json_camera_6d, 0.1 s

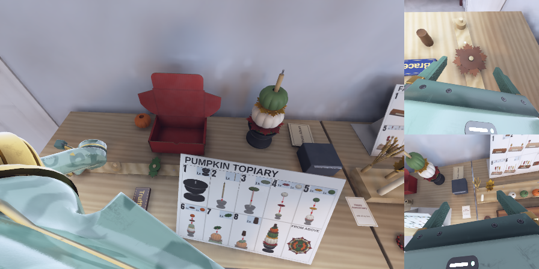R 597 13 337, -1 0 100, 100 -2 1, 110. L -463 100 726, -64 20 74, 44 -69 57, 107. Base. Head 33 50. Camera 1475, 0 -64 -77
{"right": {"position": [0.597, 0.013, 0.337], "rotation": [-0.024, -1.000, -0.001, 1.000, -0.024, 0.015], "gripper": 0.110}, "left": {"position": [-0.463, 0.100, 0.726], "rotation": [-0.623, -0.696, -0.357, 0.445, -0.691, 0.570], "gripper": 0.107}, "base": [0.000, 0.000, 0.000], "head": [0.575, 0.871]}

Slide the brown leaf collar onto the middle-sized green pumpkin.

{"right": {"position": [0.597, 0.013, 0.337], "rotation": [-0.024, -1.000, -0.001, 1.000, -0.024, 0.015], "gripper": 0.110}, "left": {"position": [-0.470, 0.109, 0.739], "rotation": [-0.624, -0.695, -0.357, 0.443, -0.691, 0.571], "gripper": 0.107}, "base": [0.000, 0.000, 0.000], "head": [0.575, 0.871]}
